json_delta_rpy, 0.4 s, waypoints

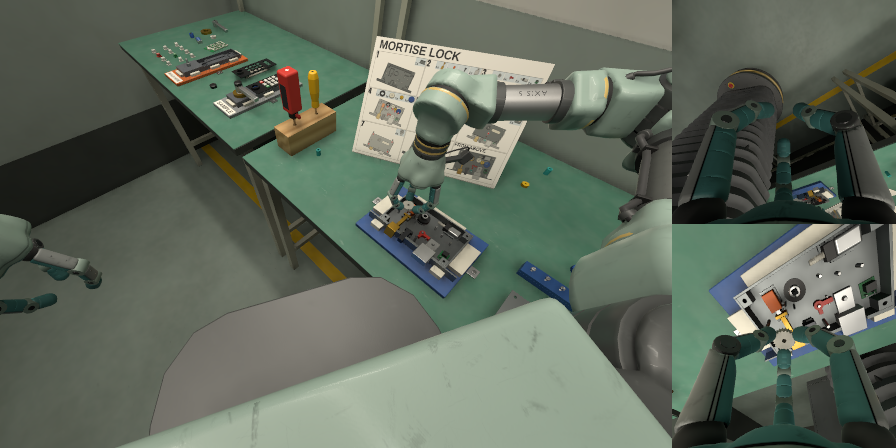R 401 -290 84, 1 0 -100, -84 54 -1, 23, tips 0 -19 148, 17 10 147, -17 10 147. L 350 330 172, 0 0 -100, 94 33 0, 41, tips 0 21 147, 18 -11 147, -37 -22 146. Base. Camera 90 -21 539, 55 -17 -82, -29 -96 0

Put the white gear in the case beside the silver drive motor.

{"right": {"position": {"x": 1.6, "y": -1.5, "z": -1.6}, "rotation": {"roll": 0.1, "pitch": 0.1, "yaw": 0.0}, "grip": 0.06, "thumb": {"thumb_x": 0.0, "thumb_y": 2.1, "thumb_z": -1.3}, "index": {"index_x": -1.8, "index_y": -1.4, "index_z": -0.7}, "middle": {"middle_x": 1.4, "middle_y": -0.7, "middle_z": -1.0}}, "left": {"position": {"x": 2.0, "y": -1.9, "z": -0.3}, "rotation": {"roll": 0.1, "pitch": 0.1, "yaw": 0.0}, "thumb": {"thumb_x": 0.0, "thumb_y": -0.1, "thumb_z": 0.0}, "index": {"index_x": 0.6, "index_y": 0.0, "index_z": 0.4}, "middle": {"middle_x": 0.0, "middle_y": -0.1, "middle_z": -0.1}}, "base": {"forward": -45.8, "left": -42.0, "turn_left": 5.1}}
